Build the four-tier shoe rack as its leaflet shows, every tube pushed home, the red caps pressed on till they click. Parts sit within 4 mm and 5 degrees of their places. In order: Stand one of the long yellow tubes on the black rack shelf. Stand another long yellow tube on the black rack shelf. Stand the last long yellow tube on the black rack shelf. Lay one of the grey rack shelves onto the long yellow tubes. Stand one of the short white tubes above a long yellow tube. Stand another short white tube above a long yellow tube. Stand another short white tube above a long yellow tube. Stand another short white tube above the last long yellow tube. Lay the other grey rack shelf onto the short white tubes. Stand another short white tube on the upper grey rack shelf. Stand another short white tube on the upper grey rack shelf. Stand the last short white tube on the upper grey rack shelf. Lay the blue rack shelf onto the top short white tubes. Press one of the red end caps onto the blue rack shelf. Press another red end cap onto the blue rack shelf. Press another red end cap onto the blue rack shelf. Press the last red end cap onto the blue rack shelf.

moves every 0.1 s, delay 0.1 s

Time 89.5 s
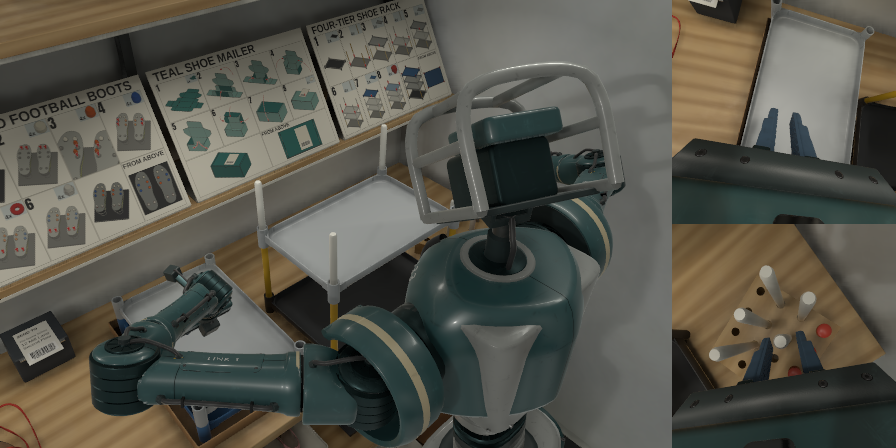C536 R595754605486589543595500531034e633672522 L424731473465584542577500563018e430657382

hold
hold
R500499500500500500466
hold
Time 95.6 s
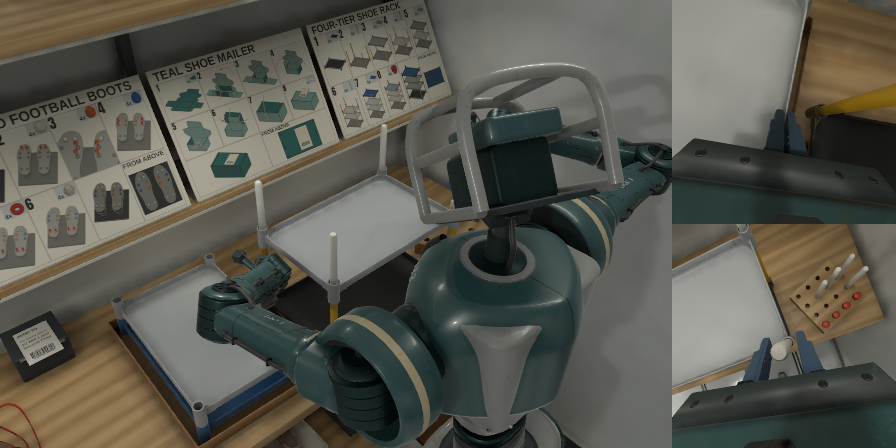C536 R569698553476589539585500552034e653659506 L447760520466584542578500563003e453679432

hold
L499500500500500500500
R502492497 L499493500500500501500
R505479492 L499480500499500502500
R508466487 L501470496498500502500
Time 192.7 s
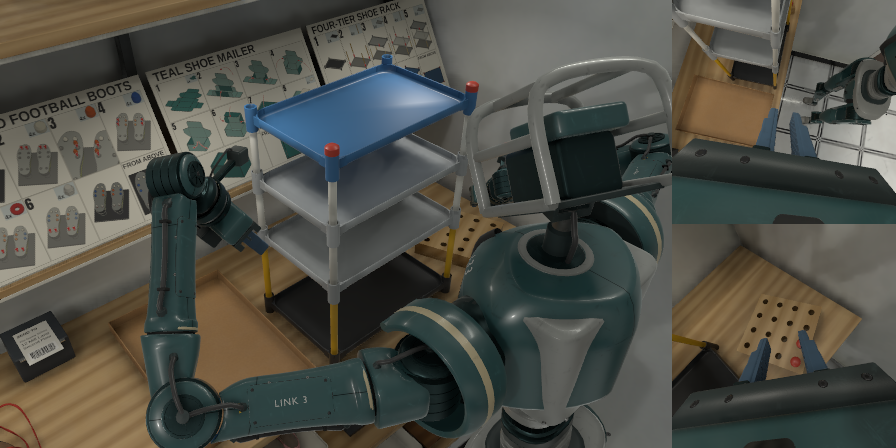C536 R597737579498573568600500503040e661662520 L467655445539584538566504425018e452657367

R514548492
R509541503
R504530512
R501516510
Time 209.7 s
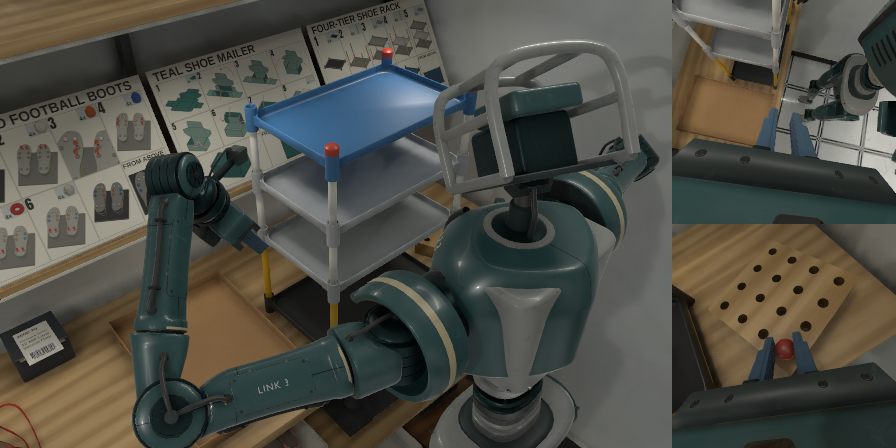C536 R595760578477573564594500533025e659665528 L467655445539584538566504425018e447658367

R491449511
R484453520
R476459528
R472464531
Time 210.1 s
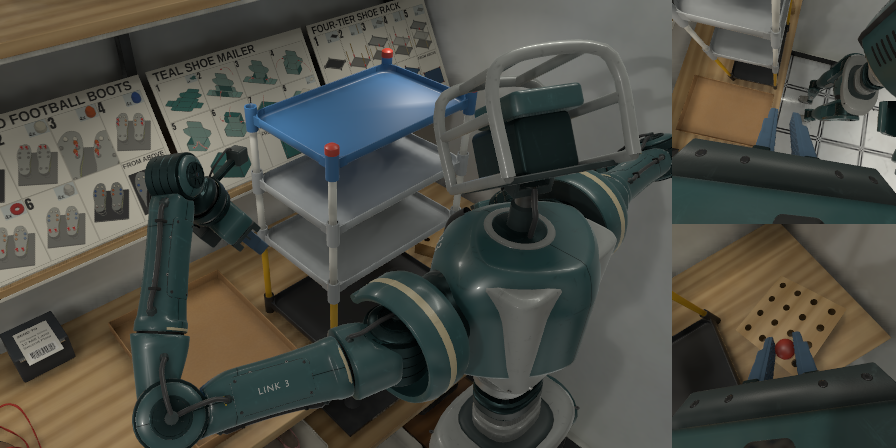C536 R590738584477573564594500534025e662662525 L467655445539584539566504425018e447658367

R472464531
R475460529
R480455523
R484450518500499501500
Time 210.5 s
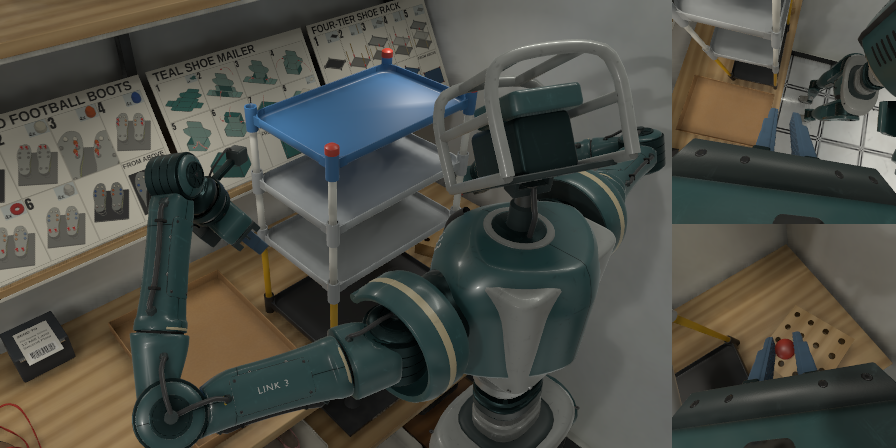C536 R578722597477573564594500534025e656662531 L467655445539584538566504425018e447658367

R490448511
R494446506500499500500
R498445503500498500500
R499444501
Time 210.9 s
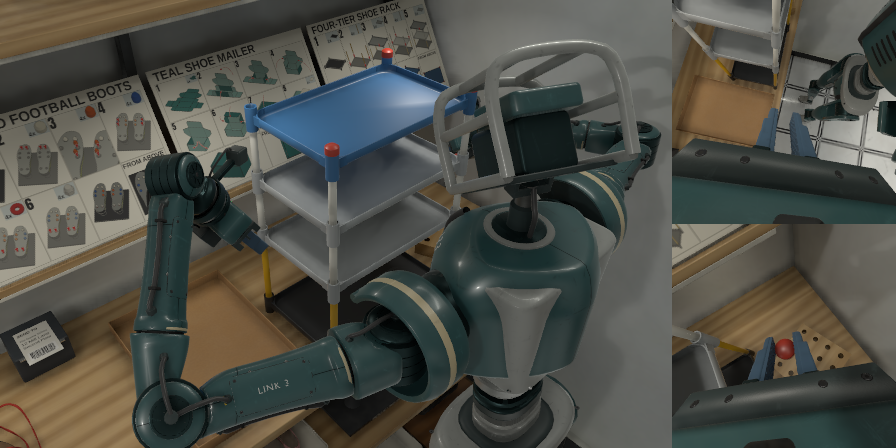C536 R574699602476573564593500536025e655659532 L467655445539584538566504425018e447658367

R500445500500499500500e495489502
R499445499500498500500
R499444500500498500500
R500445500
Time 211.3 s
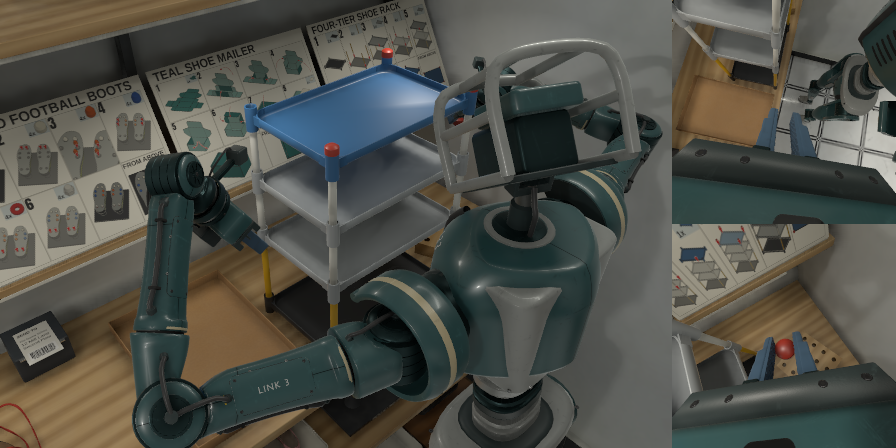C536 R574675602474573563592500538025e652655534 L467655445539584539566504425018e447657367

R500445500500499500500
R499445499500498500500e484481508
R495445498500498500500
R491446495500498500500
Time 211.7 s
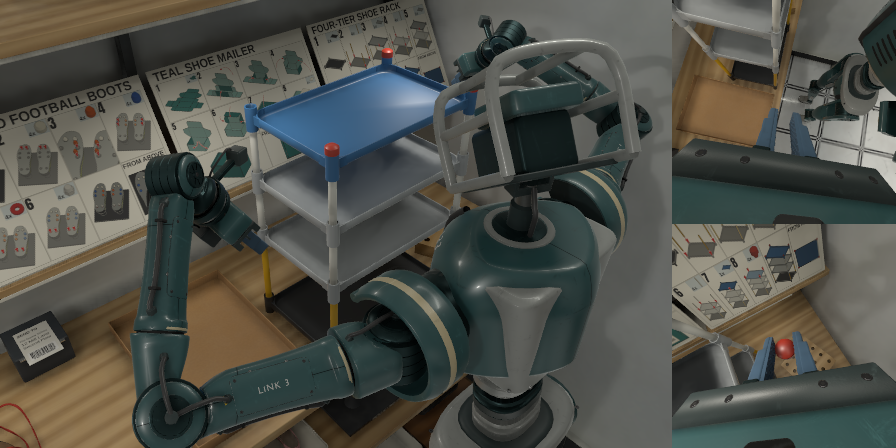C536 R574650601472573562591500541025e645647537 L467655445539584538566504425018e447658367

R481451490500497500500
R472456485500497500500
R463468480501496500500e471476506
R455478477501494500500e472478504
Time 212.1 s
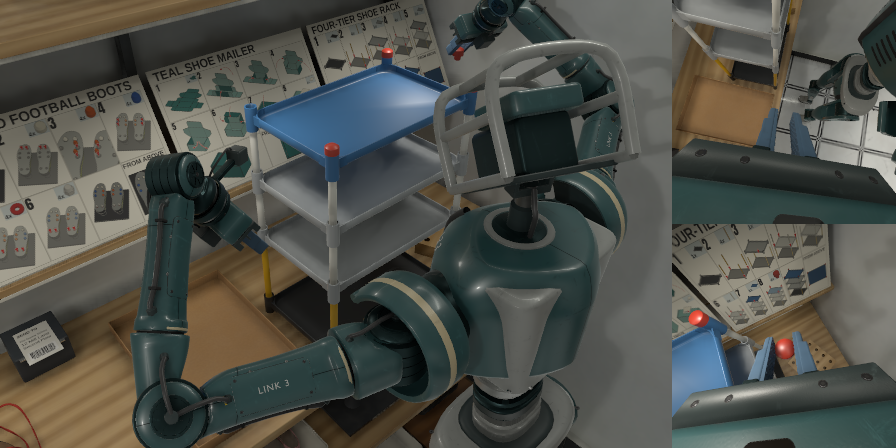C536 R565630596469573561589500545025e633637541 L467655445539584538566504425018e447658367

R452488475500494500500e471483504
R450494473500495501500e472486503
R450499473500495501500
R450499473500495500500
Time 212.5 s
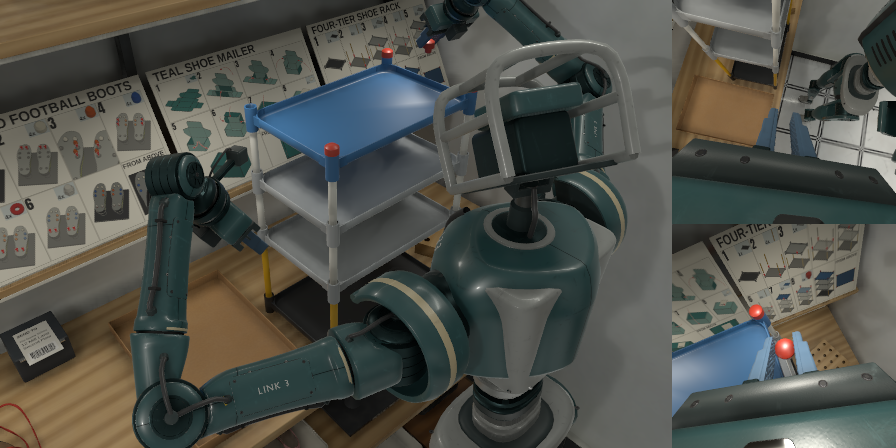C536 R544625585465573559586500552025e621630542 L467655445539584538566504425018e447658367

R450500473500495500500
R450500473500494500500
R450501474500494500500e465489496
R451500474500495500500e464488494
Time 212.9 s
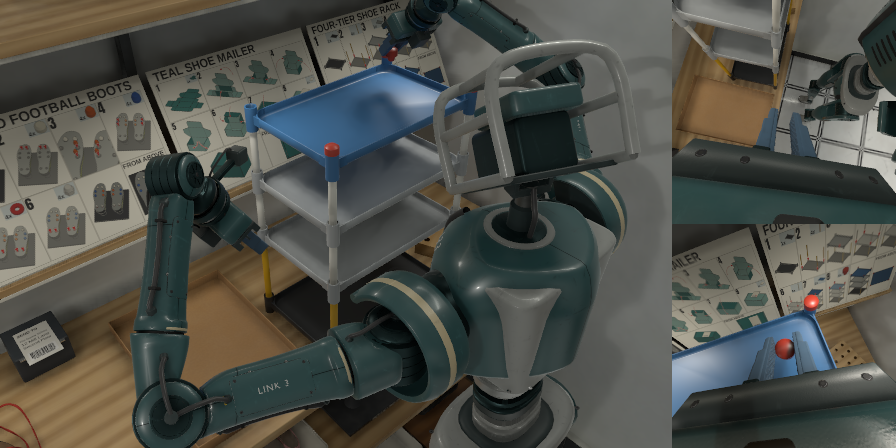C536 R522626573460573555581500559025e605626542 L467655445539584538566504425018e447658367

R450499473500495501500e462490492
R450500472500495501500e461492490
R451501473500495500500e460494488
R451500473500495500500e459493485
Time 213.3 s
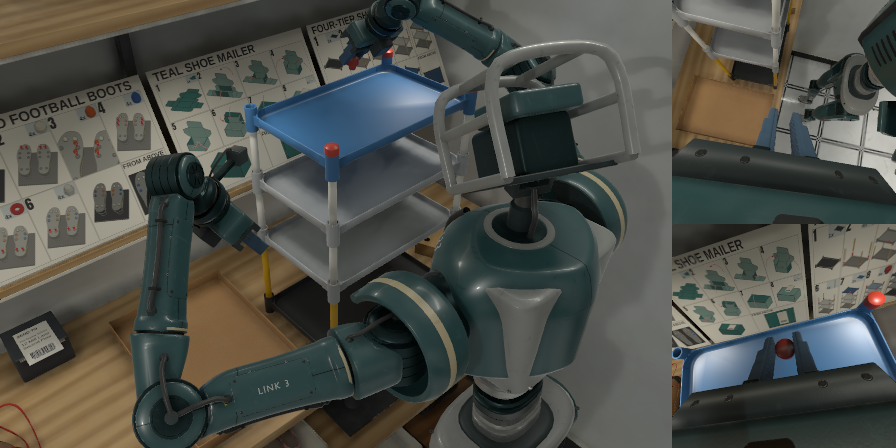C536 R501626561456573552577500564025e588622537 L467655445539584538566504425018e447658367

R450500473500495500500e459494481
R450500473501495501500e458495478
R451500473501495501500e459498476
R451500473500495500500e458498470
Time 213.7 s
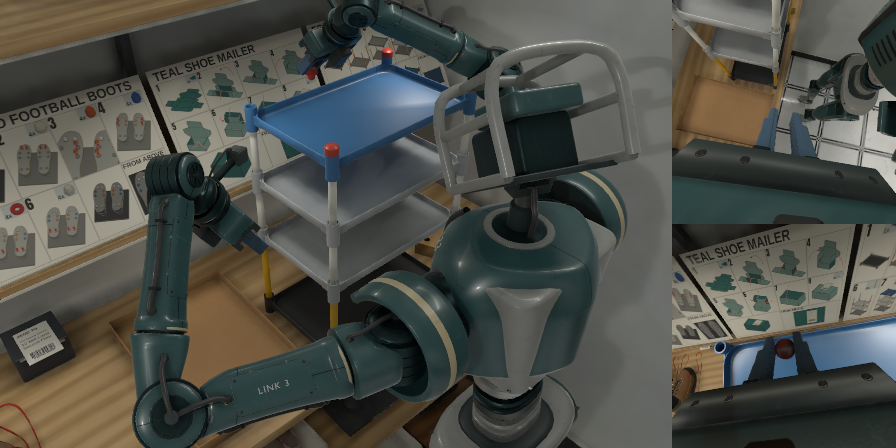C536 R479626550453573549572500570025e569620528 L467655445539584538566504425018e447658367

R451500473500495500500e457499465
R454502474501495501500e460500464
R464508480501496501500
R477512488
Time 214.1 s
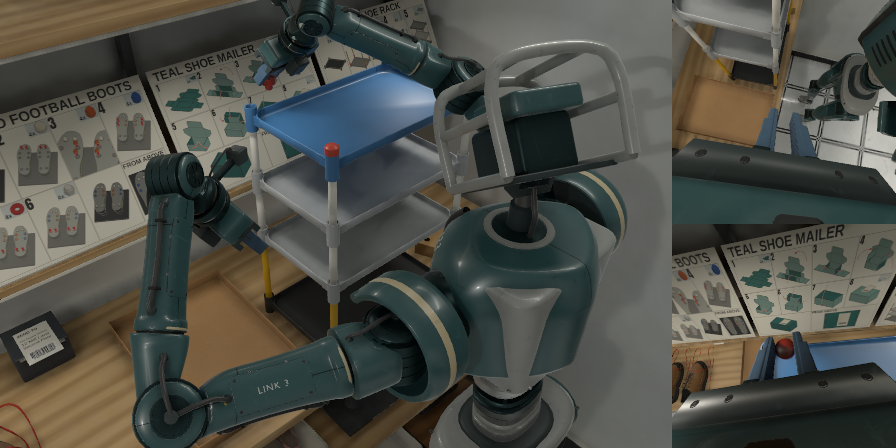C536 R461626539450573546567500574025e556620516 L467655445539584538566504425018e447658367

R489510495500499500500
hold
R500500500
hold
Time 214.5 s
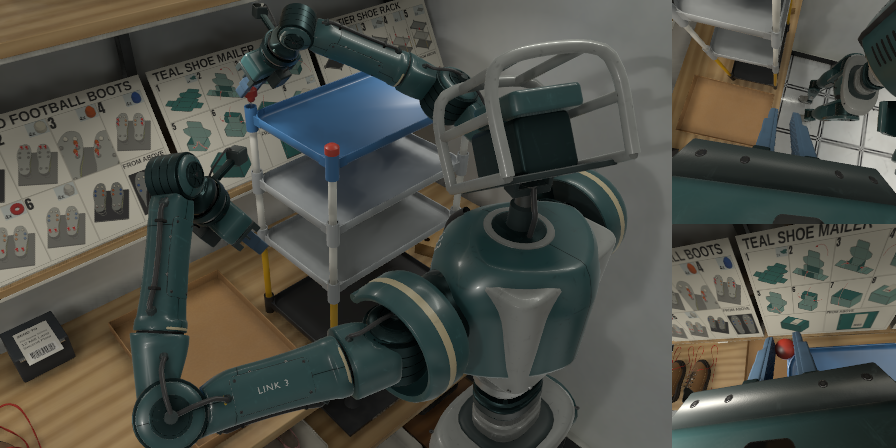C536 R454630536449573545566499575025e551622512 L467655445539584538566504425018e447658367

R500501501
R498506502
R497512504
R497516503
R499515501
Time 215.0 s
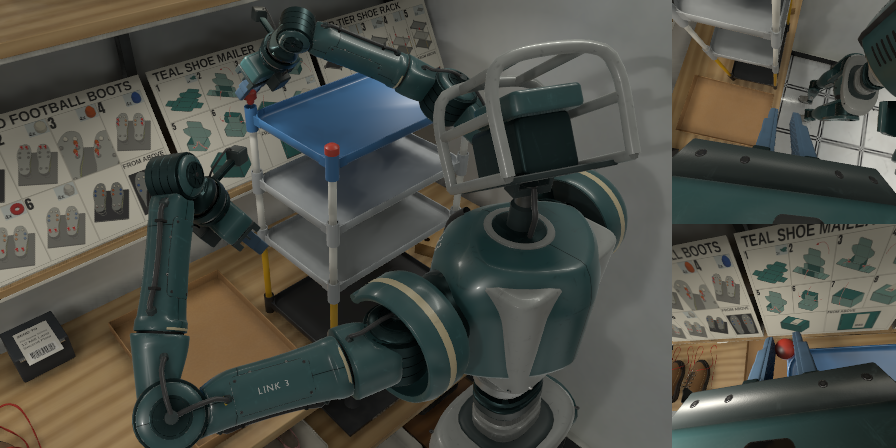C536 R454633537449573545566499575025e551624514 L467655445539584539566504425018e447658367

R500513500
R500511500
hold
hold
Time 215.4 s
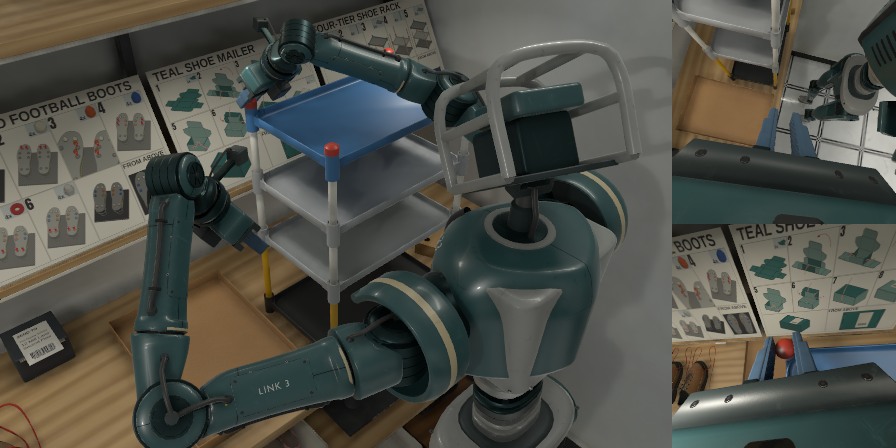C536 R454636537448572546566500576025e552625516 L467655445539584539566505425018e447658367

R498506502
R498502501
R499498501
R499495500
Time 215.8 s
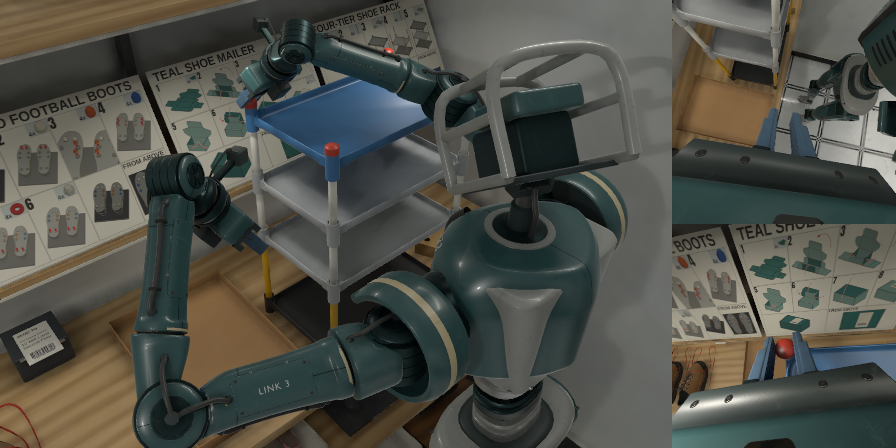C536 R454636537448572545566500575025e551625515 L467655445539584538566504425018e447658367

R500495500
hold
hold
hold
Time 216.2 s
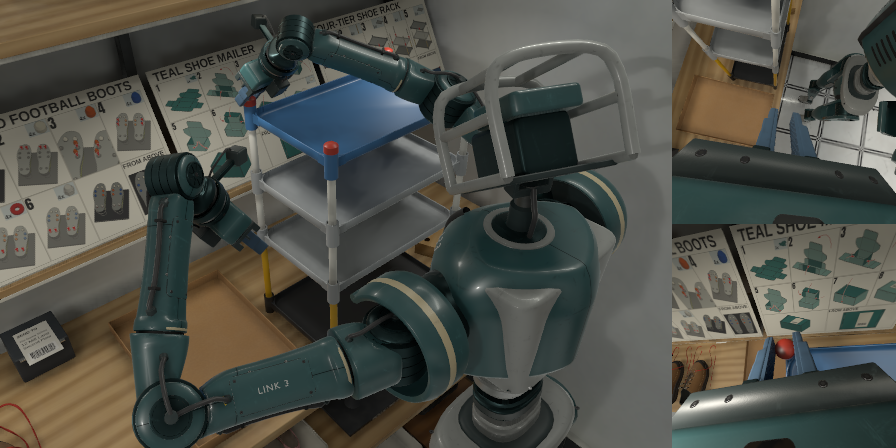C536 R453635537448573545566500575025e551625514 L467655445539584538566504425018e447658367

R500503500
R500506500500500500519
hold
hold
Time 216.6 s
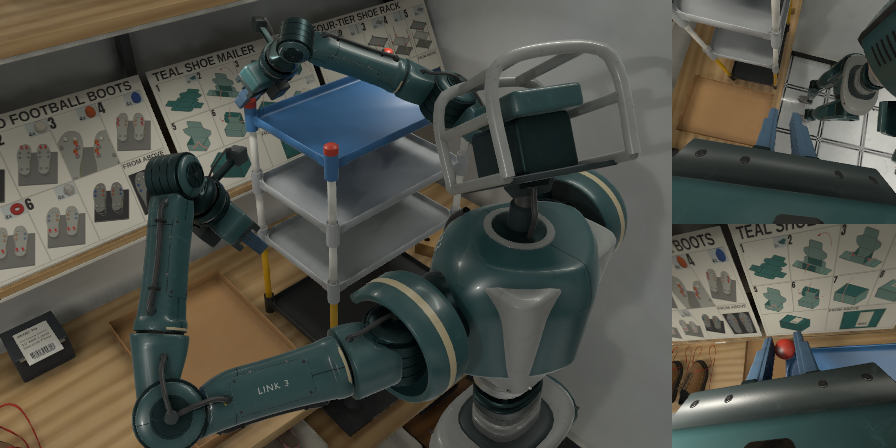C536 R453636537448573545566500575036e551625515 L467655445539584539566504425018e447658367

hold
R501499498
R507488494
R515477489500500500516
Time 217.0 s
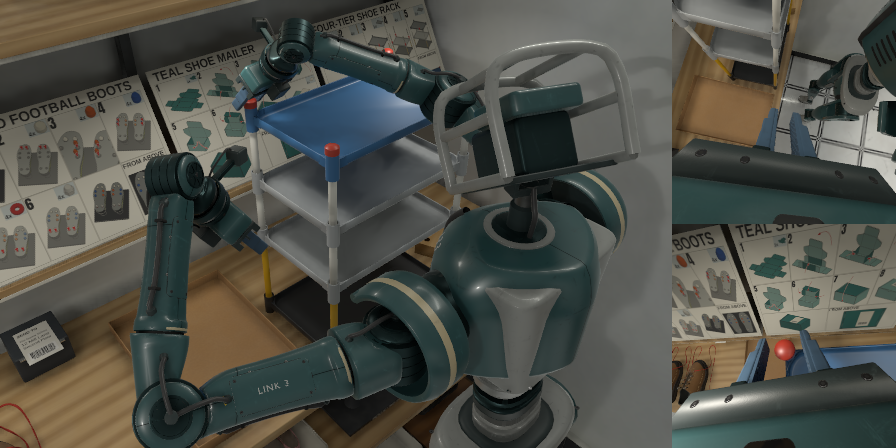C536 R454634536448573545566500575044e552624515 L467655445539584538566504425018e447658367

R526473485
R536476485e529482515
R545483488
R551491491
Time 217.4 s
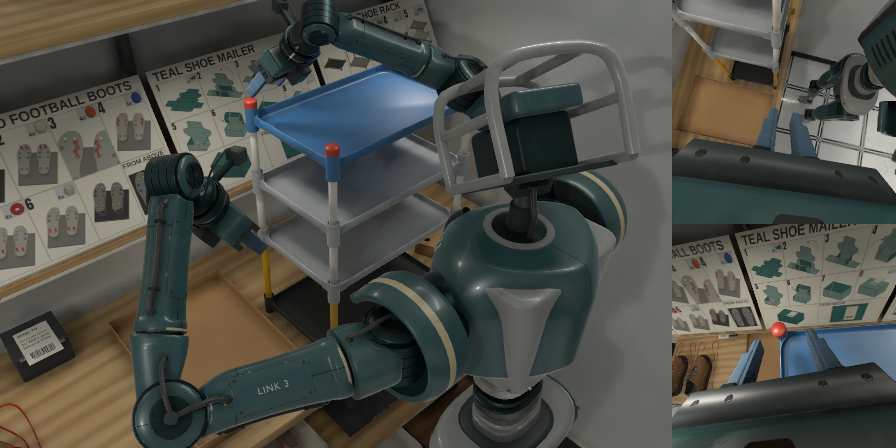C536 R469625530448573545566500575060e563618521 L467655445539584539566504425018e447658367

R551494492
R551495491
R551495491e539496517
R552494491e539497514
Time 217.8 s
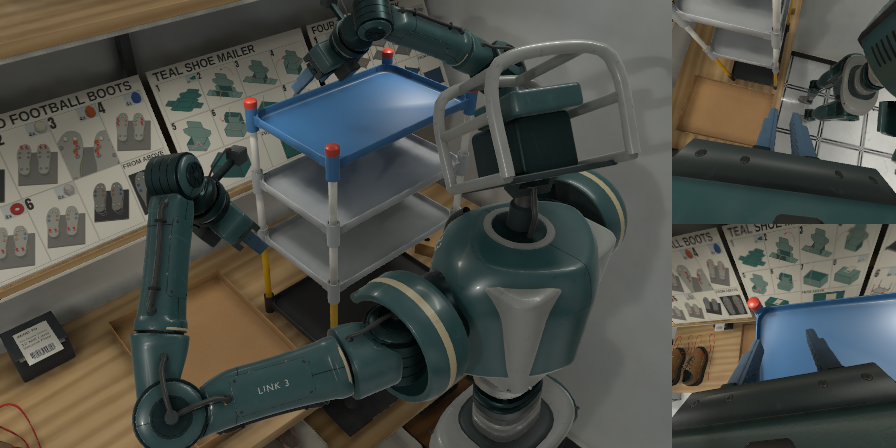C536 R491622526448572545566500575060e580616531 L467655445539584539566504425018e447658367

R552495491e538499512
R551495491e537500510
R550495491e538499507
R550495491e543495501
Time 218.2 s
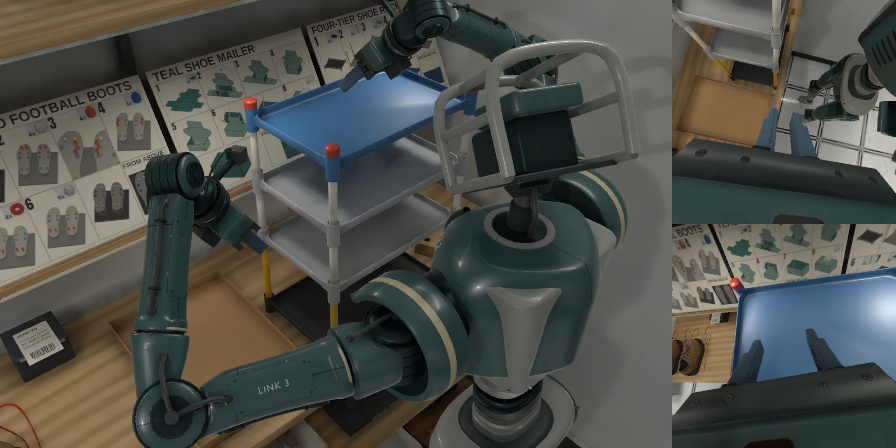C536 R513620523448572545566500575060e597615535 L467655445539584539566504425018e447658367

R542496492e538496499
R532496494499499500500
R517498497
R505500500
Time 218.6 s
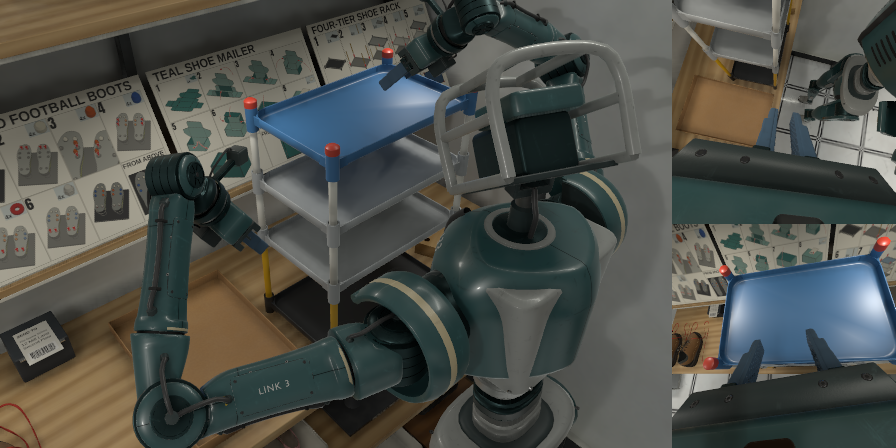C536 R528618520448573544565500576060e609615535 L467655445539584539566504425018e447658367

R500501500
hold
hold
hold
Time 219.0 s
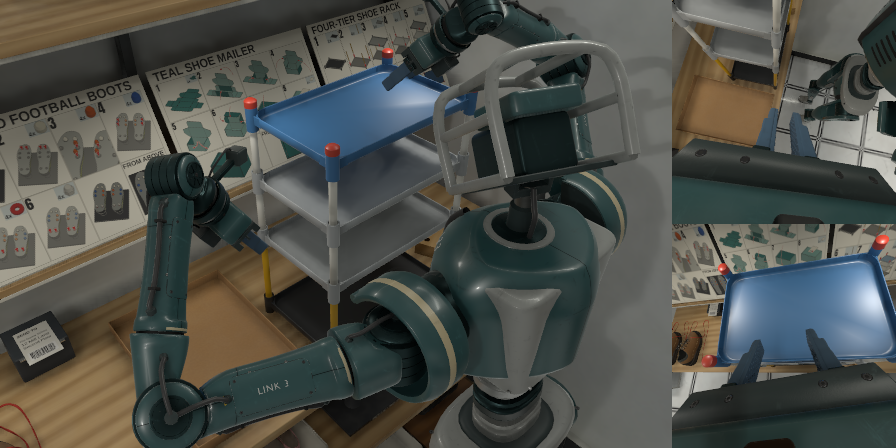C536 R528618520448573544565500576060e609615535 L467655445539584539566504425018e447658367

hold
hold
hold
hold
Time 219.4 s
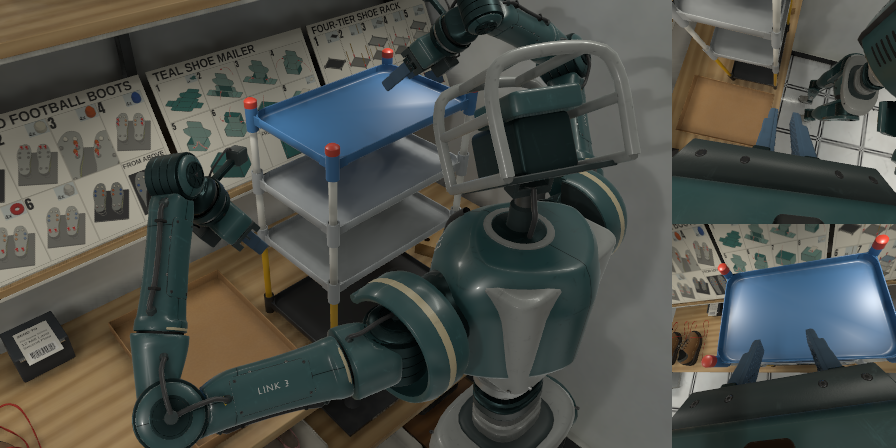C536 R528618520448573544565500576060e609615535 L467655445539584538566504425018e447658367

hold
hold
hold
hold
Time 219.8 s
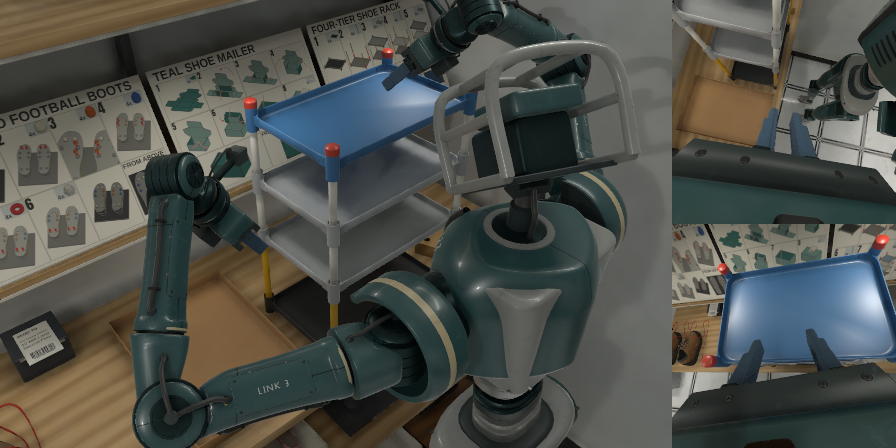C536 R528618520448573544565500576060e609615535 L467655445539584538566504425018e447658367

done
